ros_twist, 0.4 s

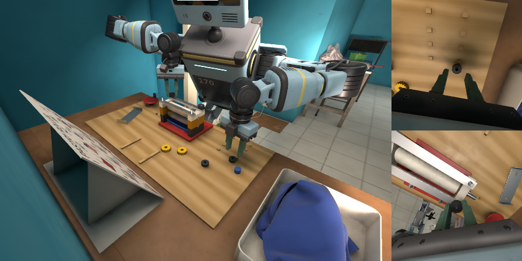R 382 -84 147, 0 0 -100, 55 -83 0, 26. L 506 269 65, 0 0 -100, 31 95 0, 39. Base. Camera 1002 401 470, -72 -42 -55, -51 86 2

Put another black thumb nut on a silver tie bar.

right_twist: {linear: {x: 0.000, y: 0.001, z: -0.001}, angular: {x: 0.00, y: 0.00, z: -1.97}}
right_gripper: {position: 0.016}
left_twist: {linear: {x: 0.000, y: 0.000, z: 0.000}, angular: {x: 0.00, y: 0.00, z: 0.00}}
left_gripper: {position: 0.039}
cmd_vel: {linear: {x: 0.000, y: 0.000}, angular: {z: 0.000}}
